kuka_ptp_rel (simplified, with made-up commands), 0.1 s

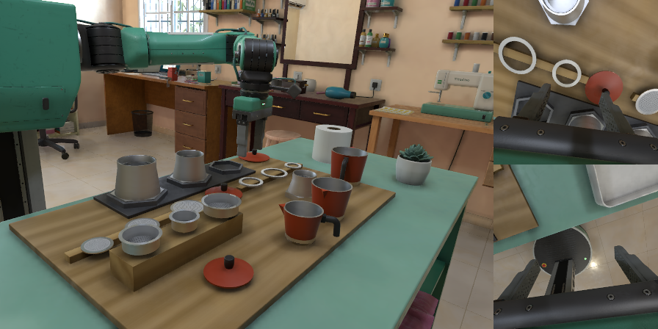R joints 108 52 -80 133 -65 100 -97, 380 -196 267, 1 0 -100, 0 -100 0, 110. L joints 102 72 -103 110 -86 87 -122, 518 410 120, -1 -1 -100, 34 -94 1, 72. Torso joints 595. Base. Camera 1099 -144 337, -69 65 -31, 67 74 6

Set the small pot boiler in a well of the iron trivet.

L: PTP_REL {A1 -0.78, A2 -1.22, A3 0.32, A4 -4.55, A5 0.19, A6 -0.18, A7 -3.33}
